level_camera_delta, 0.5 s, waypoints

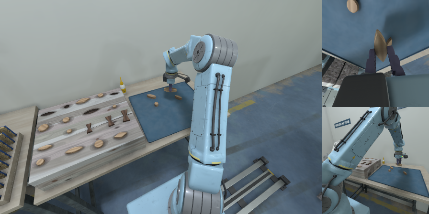R 56 514 666, 0 100 1, 12 -1 99, 25. Base. Camera 629, 0 71 71, 100 0 0

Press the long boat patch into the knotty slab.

R317457419499461500476 B500500500
